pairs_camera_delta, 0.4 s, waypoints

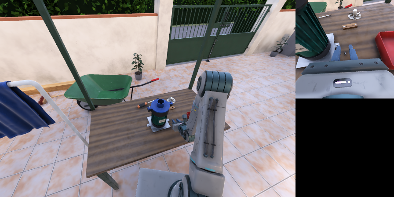R 216 175 841, -15 -18 97, 98 -13 13, 26. Base. Head 7 42. Camera 750, 0 -74 -67

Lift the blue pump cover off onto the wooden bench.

position x=-2 y=+33 z=+29 rotation rx=+0.9 ry=+0.3 rz=+0.4 | base forward=+0 left=+0 turn_left=+0.0 | head pan=-0.1 tilt=+0.0
